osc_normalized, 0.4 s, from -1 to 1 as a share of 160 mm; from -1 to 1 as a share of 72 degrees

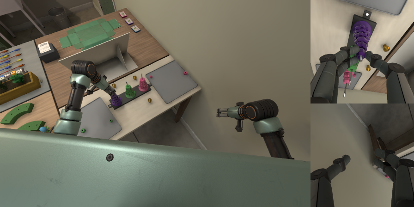R 401 -340 171, 30 0 -95, 0 100 0, 48, tips 0 -33 146, 12 32 146, -12 32 147. L 489 312 158, 17 -12 -98, 58 81 0, 10, tips 0 13 145, 12 -13 146, -12 -14 147. Base. Camera 114 6 815, 43 5 -90, 10 -99 0

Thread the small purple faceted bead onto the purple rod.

[0.000, 0.000, 0.000, 0.000, 0.000, 0.000, 0.23, 0.000, 0.000, 0.000, 0.000, 0.000, 0.000, 0.000, 0.000, 0.000, -0.002, -0.001, -0.007, 0.000, 0.000, 0.000, 0.73, 0.000, 0.075, 0.021, 0.000, -0.062, 0.013, 0.000, -0.069, 0.014, 0.000, 0.000, 0.000]
